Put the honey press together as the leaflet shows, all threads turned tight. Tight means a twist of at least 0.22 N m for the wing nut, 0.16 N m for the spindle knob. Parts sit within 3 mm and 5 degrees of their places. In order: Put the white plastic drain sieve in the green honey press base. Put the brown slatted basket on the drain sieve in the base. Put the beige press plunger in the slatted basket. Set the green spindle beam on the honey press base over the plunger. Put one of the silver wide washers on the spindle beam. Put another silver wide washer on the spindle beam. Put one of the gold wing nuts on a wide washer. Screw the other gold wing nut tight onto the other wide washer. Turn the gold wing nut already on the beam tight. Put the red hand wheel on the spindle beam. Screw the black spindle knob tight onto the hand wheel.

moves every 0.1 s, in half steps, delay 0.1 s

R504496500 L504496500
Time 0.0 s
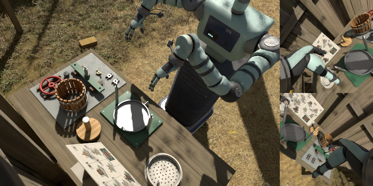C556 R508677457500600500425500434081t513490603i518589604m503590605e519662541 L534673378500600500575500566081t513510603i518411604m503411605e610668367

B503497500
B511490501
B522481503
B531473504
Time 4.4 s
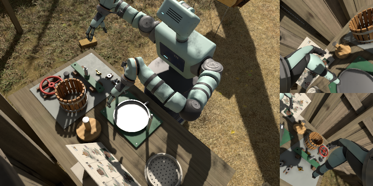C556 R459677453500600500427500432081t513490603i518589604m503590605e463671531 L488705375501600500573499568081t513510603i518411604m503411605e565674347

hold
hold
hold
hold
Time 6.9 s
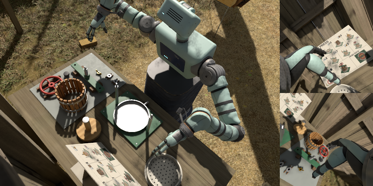C556 R460677453500600500427500432081t513490603i518589604m503590605e462671531 L544703314456588480559545567081t513510603i518411604m503410605e641717347

L598528472491494489500e592484549
L590536481497496488500e584472550
L585530487499494488500e575464548
L579512490499492490500e571448547
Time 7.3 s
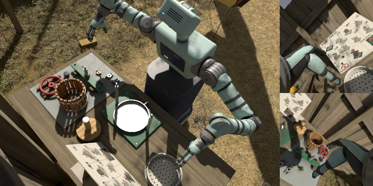C556 R460677453500600500427500432081t513490603i518589604m503590605e462671531 L564708308463589472559546566081t513510603i518411604m503410605e656715356

L570486493495492494500e556436540
L554462498492490497500e546428533
Re497502494 L537442504490490499500e533420525
L515430512490492501500e522420518
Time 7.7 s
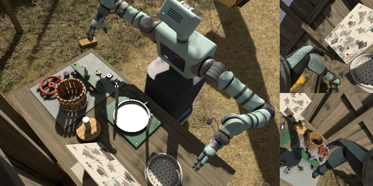C556 R460677453500600500427500432081t513490603i518589604m503590605e462671531 L579706306469589466557546568081t513510603i518411604m503411605e670702366

L496428519488496503500e509420511
L482432524490500505500e501426506
L473442527492504505500e492436501
L467452528494506505500e488444497
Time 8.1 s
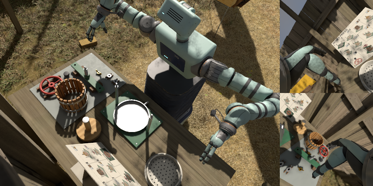C556 R460677453500600500427500432081t513490603i518589604m503590605e462671531 L579691309468585458554552566081t513510603i518411604m503410605e673685369

L465460528496506504500e485454493
L467468528496508504500e485460495
L469476527498508504500e487468495
L474480523498506504500e487476493
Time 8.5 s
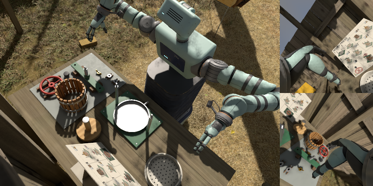C556 R460677453500600500427500432081t513490603i518589604m503590605e462671531 L571682315464583457556556561081t513510603i518411604m503410605e670674368

L480484518498506502500e489482493
L485490514500504502500e491486495
L491494509
hold
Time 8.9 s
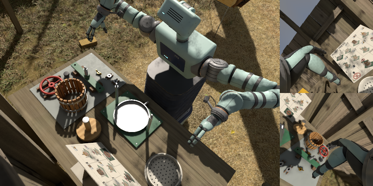C556 R460677453500600500427500432081t513490603i518589604m503590605e462671531 L566680319460582459557557559081t513510603i518411604m503410605e668669367

hold
hold
hold
L502498502500502500500
R498504496498500502500t500505501i500495501m500495500 L504508500500504500500t500495501i500505501m500505500
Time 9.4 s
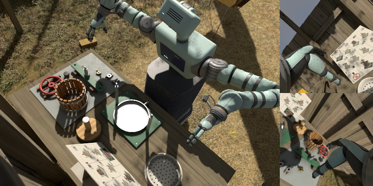C556 R460677453500600500427500432081t513490603i518589604m503590605e462671531 L565679319460582459557557559081t513510603i518411604m503411605e668669367

R490518483495502507500t500510501i500490501m500489500 L506530495500510500500t500490501i500510501m500511500e508518501
R485534467491502511500t500511501i500488501m500488500 L509556489500518500500t500489501i500512501m500512500e514536503
R477548454488504515500t500513500i500488500m500488500 L512580481500524500500t500487500i500512500m500512500e517544504
R472558447486504518500t500512500i500489500m500488500 L512594479500530500500t500489500i500511500m500512500e510544501
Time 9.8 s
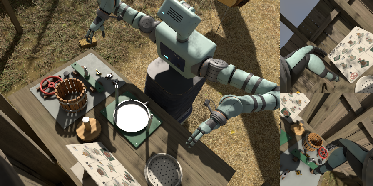C556 R457682448495600497426494433069t513498605i518579606m503581605e460675529 L566687318457582462562557554069t513502605i518420606m503420605e670674368

R472562445484504520500t500511500i500489500m500488500e473584457 L512598479500532500500t500489500i500511500m500512500e506532497
R472560447484504518500t500503500i500499500m500499500 L512594481500530500500t500487500i500511500m500512500e497518492
R475554452486504518500t501512499i500493499m500497499 L516582480500526500500t500488500i500511500m500512500e499540490
R477550456486504518500t500503500i500496500m500496500 L516574480500524498500t500490500i500511500m500511500e494594485
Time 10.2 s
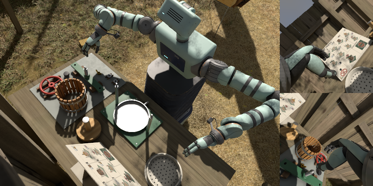C556 R450695436482597486426477437046t513510605i518568606m503568605e455692520 L568709313449582474572557538043t513489605i518434606m504434605e672681368

R477552452486504518500t500504500m500495500 L510580483498526498500t500495500i500506500m500505500
R472558447486504518500t500499500i500499500m500498500 L507592485500528500500t500497500i500504500m500504500
R470560445484504520500t500511498i500493499m500498499 L507594487500530500500t500500499i500502500m500501500
R473560449484504520500t499500500i500499500m500499500 L507592489500530500500t500492498i500507498m500504499
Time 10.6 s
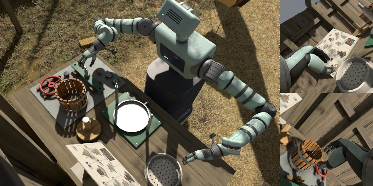C556 R444708424469592476428461443038t513515604i518564605m503565605e454710512 L571728309445582484578557524024t513480605i518443606m504443605e670707366

R480548460488504515500t500499500i500501500 L505574491500524500500t500499500i500501500m500501500
R485532471491502511500m500499501 L503550494498516498500t500494499i500504499m500502499
R491514487495502507500 L504526498498508498500t500501501i500497501m500499500
hold
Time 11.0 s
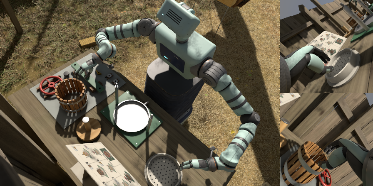C556 R439719414459586469432448449035t513516604i518563605m504564605e458723507 L571746306443582494581558509018t513476604i518447605m504445605e662725365

R500498502
L500496502500500500500
L500496502
hold
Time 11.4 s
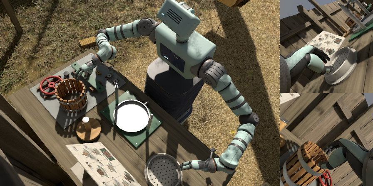C556 R438719413457585469432447450036t513515604i518564605m504564606e458724506 L572747306443582494581558508020t513477605i518445606m504445605e661726365

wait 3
R500496504
R501494506 L500492504
hold
hold
